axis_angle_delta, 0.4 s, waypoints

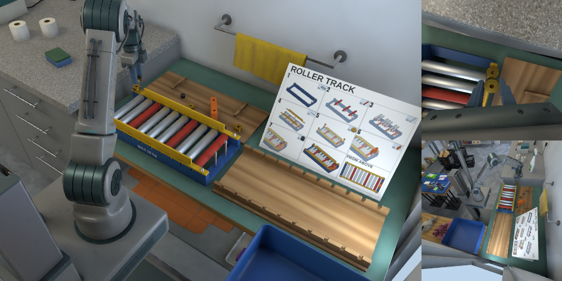R 540 312 123, 1 1 -100, 95 33 1, 29. Base. Camera -247 -539 912, 59 39 -70, 56 -83 1

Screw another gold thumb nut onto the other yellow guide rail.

position: -7.7 0.6 0.9; rotation: -0.01 0.00 1.00 45.3; gripper: 0.0
base: 0.0 0.0 0.0
